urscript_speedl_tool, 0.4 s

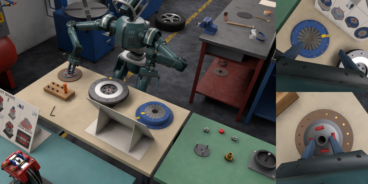R -495 1242 1751, -33 91 -25, -59 1 80, 47. L 118 1059 1352, -6 91 -42, -99 0 13, 110. Base. Camera 1277, 3 63 77, 100 -5 0

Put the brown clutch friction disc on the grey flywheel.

speedl(in_tool([0.000, 0.000, 0.000, 0.00, 0.00, 0.00]), a=5) # right
rq_move(249) # right
speedl(in_tool([0.000, 0.000, 0.000, 0.00, 0.00, 0.00]), a=5) # left
rq_move(0) # left
set_base([0.000, 0.000, 0.000])
